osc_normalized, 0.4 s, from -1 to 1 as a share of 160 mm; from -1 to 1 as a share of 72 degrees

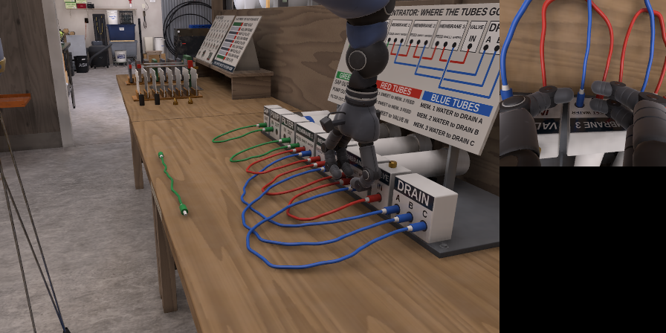R 727 -663 58, 6 15 -99, 19 97 15, 25, tips 0 -26 159, 15 22 161, -15 22 160. Base. Camera 63 -1278 391, 53 79 -32, 83 -56 0

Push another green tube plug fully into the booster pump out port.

[-0.278, 0.311, 0.248, -0.117, 0.025, 0.232, 0.71, 0.000, 0.013, -0.003, 0.000, 0.000, 0.000, 0.000, -0.010, -0.002, 0.000, 0.000, 0.000]
